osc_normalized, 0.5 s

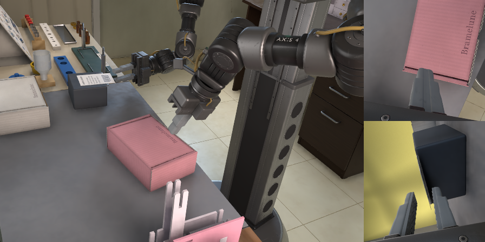R 309 -355 79, 100 -4 -7, -6 2 -100, 24. L 438 105 166, 23 -35 -91, -97 3 -26, 0. Base. Camera 960 670 668, -59 -61 -53, -76 64 10

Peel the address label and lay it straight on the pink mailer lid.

[0.071, -0.006, -0.008, 0.001, -0.004, -0.002, 1.00, 0.000, 0.000, 0.000, 0.000, 0.000, 0.000, 0.99, 0.000, 0.000, 0.000]
